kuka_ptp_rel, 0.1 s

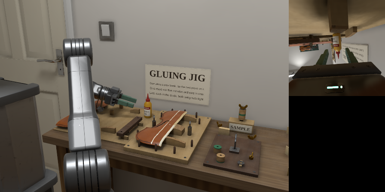R joints -43 57 71 -63 97 -47, 609 207 70, 34 -90 -27, 93 36 0, 56. Torso joints 302. Base. Camera -416 -460 507, 82 48 -31, 50 -86 -1

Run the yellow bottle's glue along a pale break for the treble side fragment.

PTP_REL {A1 0.37, A2 -0.09, A3 0.30, A4 -0.23, A5 -0.35, A6 0.07}
